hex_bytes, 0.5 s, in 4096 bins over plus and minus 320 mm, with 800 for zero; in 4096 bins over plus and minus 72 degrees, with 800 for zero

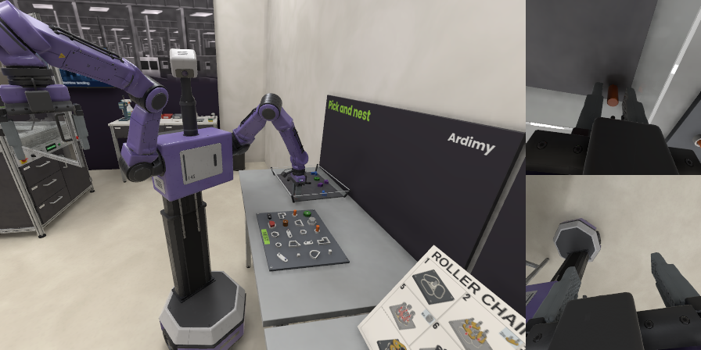R -434 146 479, 0 100 0, -71 0 -70, 94. L 193 601 1159, 0 100 0, 23 0 -97, 28. Base. Camera 1515, 1 39 92, 100 -1 0

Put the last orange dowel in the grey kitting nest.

800800800800800800000800800800800800800FFF800800800
